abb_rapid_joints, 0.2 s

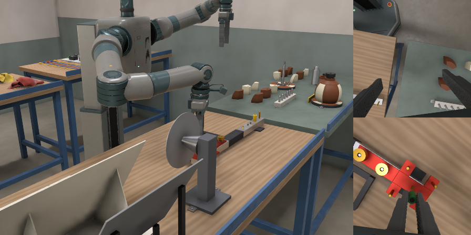R joints 66 63 -71 119 -101 93 48, 506 -351 103, 0 0 -100, 10 -99 0, 17. L joints 112 68 -83 121 -68 109 -123, 447 376 370, 0 0 -100, 0 100 0, 128. Torso joints 768. Base. Camera 830 -1605 648, -30 89 -33, 95 31 -1
T_ROB_R: MoveAbsJ [66.0,62.6,-70.9,118.9,-100.8,92.9,48.3], vmax, fine, tool0;
T_ROB_R: g_MoveTo 16.7;
T_ROB_L: MoveAbsJ [112.1,67.7,-82.9,120.6,-67.9,108.9,-122.9], vmax, fine, tool0;
T_ROB_L: g_MoveTo 128.0;
Set_torso [768.0];
Set_base [0.0,0.0,0.0];

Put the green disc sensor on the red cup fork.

T_ROB_R: MoveAbsJ [65.6,62.2,-71.1,118.3,-101.2,92.6,47.5], vmax, fine, tool0;
T_ROB_R: g_MoveTo 0.0;
Set_base [0.0,-0.2,0.0];
